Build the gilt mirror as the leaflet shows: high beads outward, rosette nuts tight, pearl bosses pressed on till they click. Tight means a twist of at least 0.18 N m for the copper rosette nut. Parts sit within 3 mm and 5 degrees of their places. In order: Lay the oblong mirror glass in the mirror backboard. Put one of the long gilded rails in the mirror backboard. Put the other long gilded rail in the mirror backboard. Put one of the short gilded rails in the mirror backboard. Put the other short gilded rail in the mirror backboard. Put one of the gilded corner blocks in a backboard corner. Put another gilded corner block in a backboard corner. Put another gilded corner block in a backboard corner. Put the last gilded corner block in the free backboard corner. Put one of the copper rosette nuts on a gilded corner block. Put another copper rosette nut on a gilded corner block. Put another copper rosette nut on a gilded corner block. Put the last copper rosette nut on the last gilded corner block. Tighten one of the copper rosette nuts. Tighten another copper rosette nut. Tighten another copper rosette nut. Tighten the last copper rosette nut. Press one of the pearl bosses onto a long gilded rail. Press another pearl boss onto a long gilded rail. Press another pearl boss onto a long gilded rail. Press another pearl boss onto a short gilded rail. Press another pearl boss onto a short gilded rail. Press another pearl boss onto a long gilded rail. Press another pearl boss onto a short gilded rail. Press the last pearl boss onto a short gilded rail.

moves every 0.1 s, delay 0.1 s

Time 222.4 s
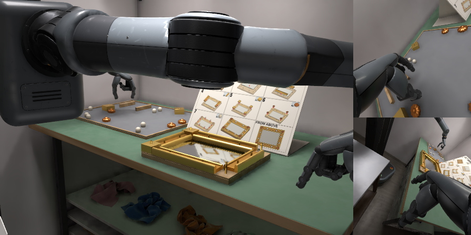C514 R574569399499600500438499579070t517487622i529605624m506543575r487540567e509505364 L439570643501600501409501458036t517489624i527418625m506456575r487459566e358506568

L465504537501477500500
L465510534501478501500
L469515529501480501500
L478520520501487501500
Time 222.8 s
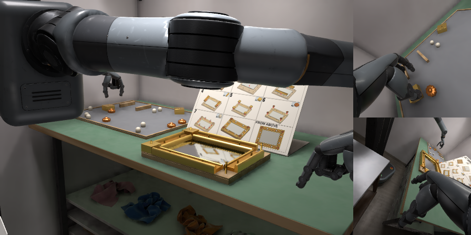C514 R574569399499600500438499579070t517487622i529605624m506543575r487540567e509505364 L421573661500600502432502426036t517489624i527418625m506456575r487459566e359508569

L489521510500493500500
L496514503
hold
hold
